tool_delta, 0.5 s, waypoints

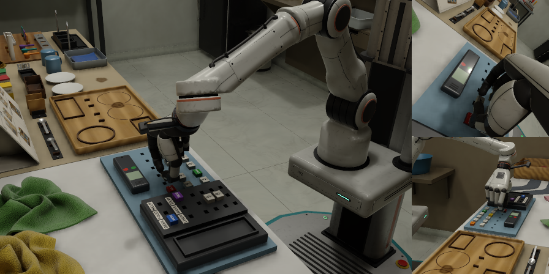R -87 615 950, 0 100 0, -46 0 89, 5, tips 25 46 155, 25 84 157, 9 61 96, -14 57 86, -30 57 77. Camera 655, 1 47 88, 100 -2 0

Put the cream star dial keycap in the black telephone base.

R462419453500500500495t500507497i501494497m500501494r500501494l500501496
